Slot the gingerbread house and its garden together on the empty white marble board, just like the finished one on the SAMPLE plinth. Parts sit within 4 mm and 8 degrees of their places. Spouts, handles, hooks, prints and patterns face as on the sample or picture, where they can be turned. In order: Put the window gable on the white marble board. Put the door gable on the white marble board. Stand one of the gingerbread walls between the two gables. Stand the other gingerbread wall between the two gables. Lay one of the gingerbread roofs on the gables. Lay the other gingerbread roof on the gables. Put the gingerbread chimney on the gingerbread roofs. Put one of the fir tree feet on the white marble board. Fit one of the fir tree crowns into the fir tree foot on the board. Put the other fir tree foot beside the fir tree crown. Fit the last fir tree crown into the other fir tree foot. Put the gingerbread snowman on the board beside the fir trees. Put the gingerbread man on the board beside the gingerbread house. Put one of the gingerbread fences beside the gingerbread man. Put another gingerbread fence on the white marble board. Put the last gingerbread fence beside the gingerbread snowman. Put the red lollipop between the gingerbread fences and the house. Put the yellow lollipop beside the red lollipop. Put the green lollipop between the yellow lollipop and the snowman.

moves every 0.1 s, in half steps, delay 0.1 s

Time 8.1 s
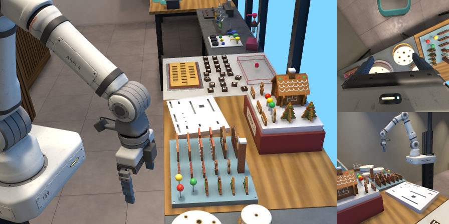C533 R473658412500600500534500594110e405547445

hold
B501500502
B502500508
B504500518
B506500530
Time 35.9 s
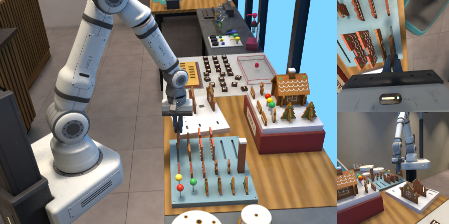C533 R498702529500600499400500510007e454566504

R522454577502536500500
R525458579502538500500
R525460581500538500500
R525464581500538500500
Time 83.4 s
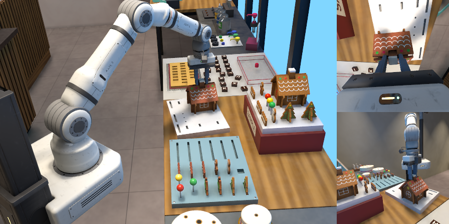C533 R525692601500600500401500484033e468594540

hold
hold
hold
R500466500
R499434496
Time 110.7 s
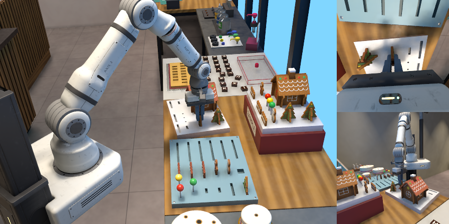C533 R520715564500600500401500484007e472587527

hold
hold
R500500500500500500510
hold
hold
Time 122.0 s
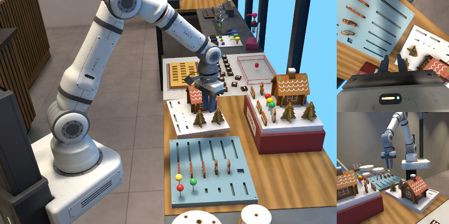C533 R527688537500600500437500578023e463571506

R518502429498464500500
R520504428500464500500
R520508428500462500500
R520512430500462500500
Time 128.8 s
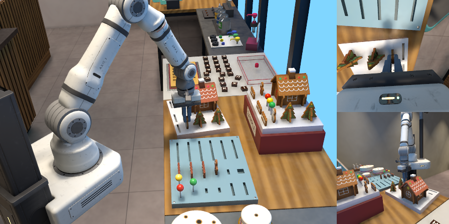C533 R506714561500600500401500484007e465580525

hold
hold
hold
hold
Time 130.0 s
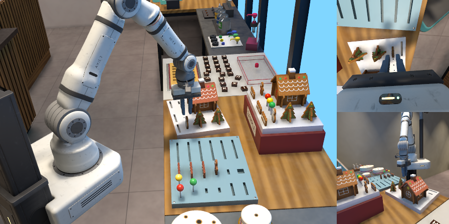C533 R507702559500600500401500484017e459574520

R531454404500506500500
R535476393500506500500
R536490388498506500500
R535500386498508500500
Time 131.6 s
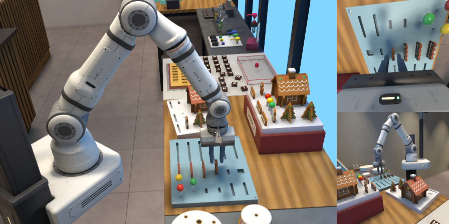C533 R529711490500600500400500498023e476577486

hold
R500500500
hold
R498500500500500500477
hold
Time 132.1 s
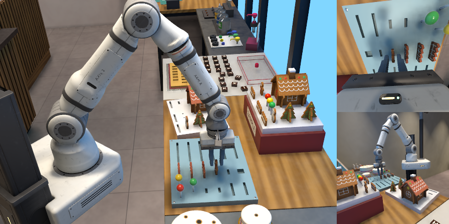C533 R529713490500600500400500498023e478578486

R498502500
R500502498
R500504498
hold
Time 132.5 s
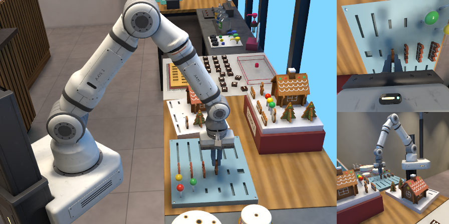C533 R529713490500600500400500498007e478578486

hold
R500476500
R500452500
R500456500
hold
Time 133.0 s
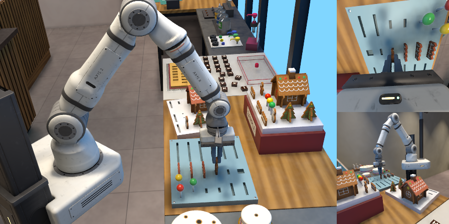C533 R529707490500600500400500498007e473574486

hold
hold
R494480520
R489462543
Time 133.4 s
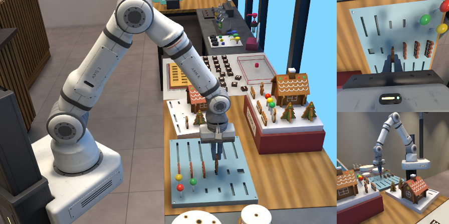C533 R529707490500600500400500498007e473574486

R481456575500498500500
R475460595500496500500
R474464608500496500500
R474468610500496500500
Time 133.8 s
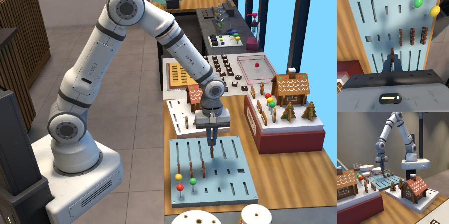C533 R526699504500600500400500497007e466570492

R474474612500496500500
R472478612502496502500
R472478612502496502500
R472480612502496500500
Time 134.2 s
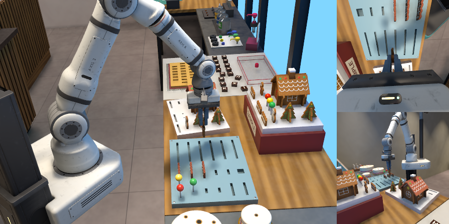C533 R520693527500600499400500494007e460568502

R473484614500496500500
R473488614500496500500
R473490614502496502500
R471492612502496502500
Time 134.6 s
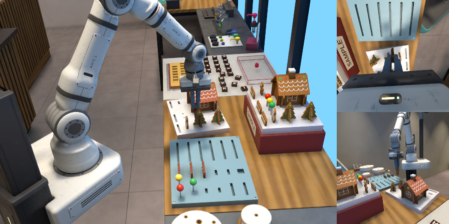C533 R514689551500600499400500491007e457570512

R471494614502496500500
R471500614
R473504614502496500500
R472510612
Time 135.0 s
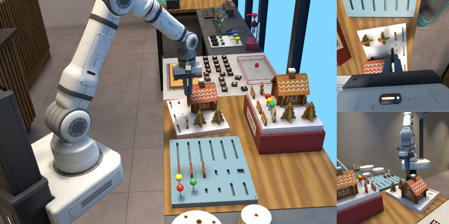C533 R507688577500600500401500489007e455575526

R472518612500496500500
R474528608500496500500
R475540597502496500500
R480550582502496502500
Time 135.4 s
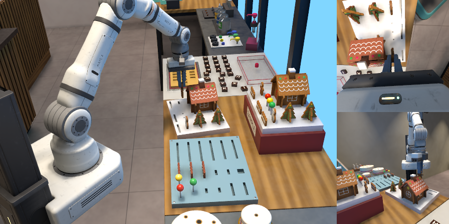C533 R502692598500600499401500486007e455582537

R486554558
R491554537
R495544515
R499530504
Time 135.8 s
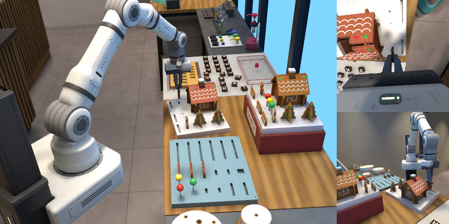C533 R499703611500600500401500484007e457592547

R500514500
hold
hold
hold
hold
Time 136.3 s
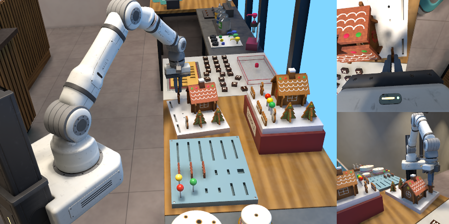C533 R499707612500600500401500484007e458595549

R502502498
R502506498
R502510500
R500512500
R500514500
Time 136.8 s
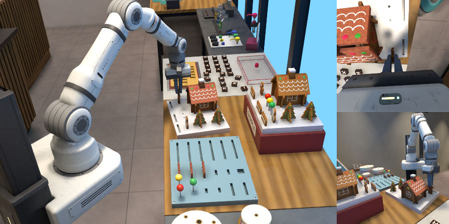C533 R499708612500600500401500484007e458595549

R500516498
R500516500500500498500
R500514500
hold
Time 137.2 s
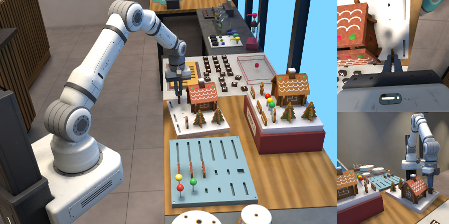C533 R499711612500600500401500484007e459597550

hold
hold
R500500498500500500510
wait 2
R500500500
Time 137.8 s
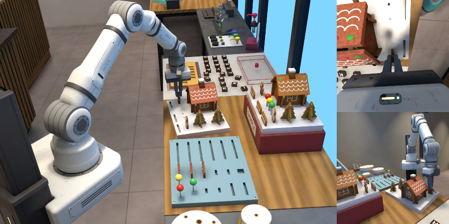C533 R499712612500600500401500484008e459597550

hold
hold
hold
hold
R500464500
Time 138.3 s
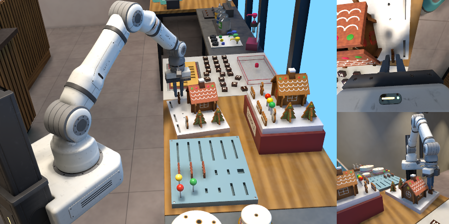C533 R499712612500600500401500484017e459597550

R500428498
R501402487
R504402469500502500506
R510416443
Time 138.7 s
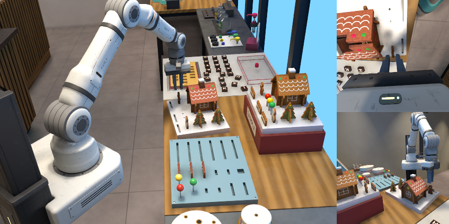C533 R499700611500600500401501484017e456591546

R513434416500504500500
R515456399
R516472392498504500500
R518486390498504500500
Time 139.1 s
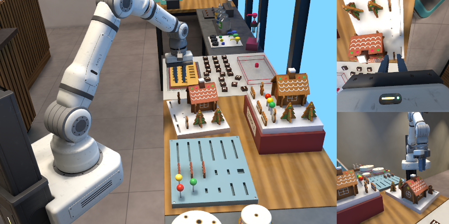C533 R502686595501600501401501486023e453578533

R519492388498504500500
R517498388
R517502388500504500500
R517508388500504500500
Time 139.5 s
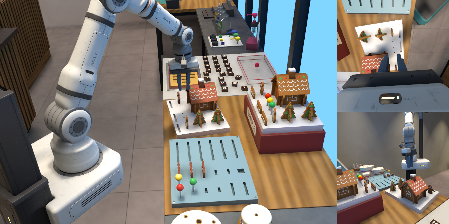C533 R505684572500600500401500489023e452570520

R517512388498504500500
R518516390498504500500
R518518390
R517520388500504500500
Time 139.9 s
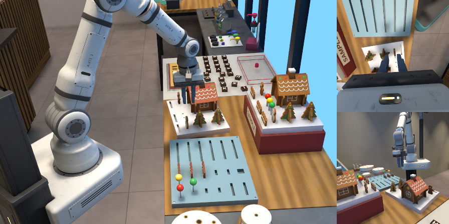C533 R509686549500600500400500492023e452566509

R518524390
R516528392498504500500
R516530392498504500500
R516534392498504498500
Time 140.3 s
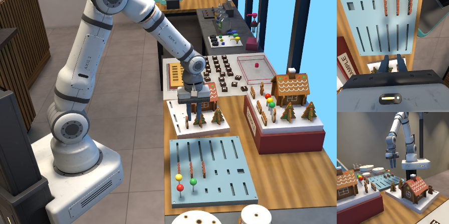C533 R513691526500600501400500494023e455565500

R517538394498504498500
R515544397
R516552403500504500500
R512562422
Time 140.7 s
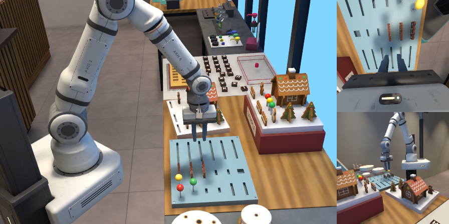C533 R516699504500600500400500497023e461567492

R509570445
R504570472
R502562489
R500544500
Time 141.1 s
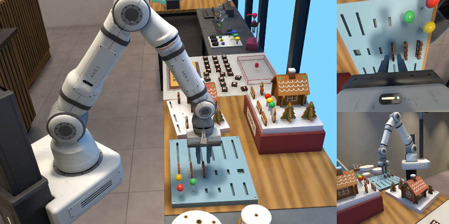C533 R518713492500600501400500498023e473574487

R500528500
R500514500
hold
hold
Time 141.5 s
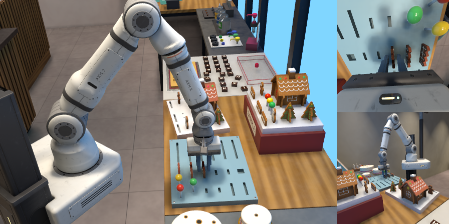C533 R518720491500600500400500498023e478578487

hold
R498502502500500500477
R498504502
hold
R500502500
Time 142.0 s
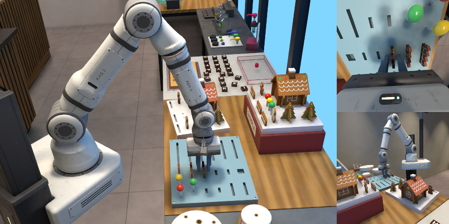C533 R518721492500600500400500498018e478579488

hold
hold
hold
hold
R500474500
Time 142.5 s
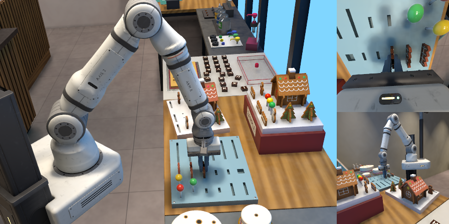C533 R518721492500600500400500498007e478579488

R500450500
R500456500
hold
hold
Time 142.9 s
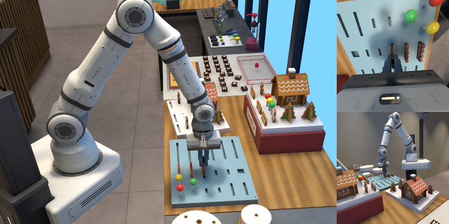C533 R518714492500600500400500498007e473574487

hold
R497476513
R492456532
R485448563500498500500
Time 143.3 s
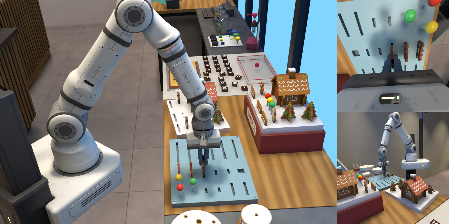C533 R518711493500600500400500498007e469572489

R477456587500496500500
R476464601500496500500
R475470605500496500500
R474476608
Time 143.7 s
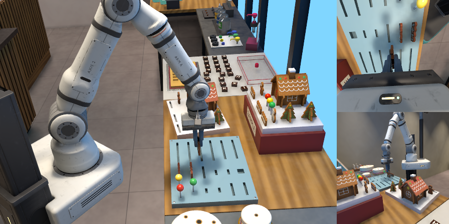C533 R514703509501600499400501496007e463568495

R474482610502496502500
R474486610502496502500
R474490610500496500500
R472492610500496500500
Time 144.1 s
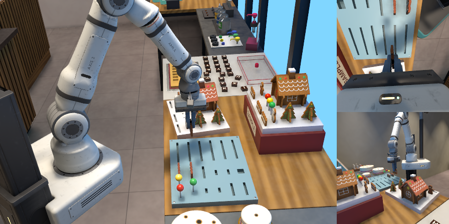C533 R508698534500600500400500493007e457568508

R472494610502496500500
R474496610502496502500
R474500610502496502500
R474504610500496500500
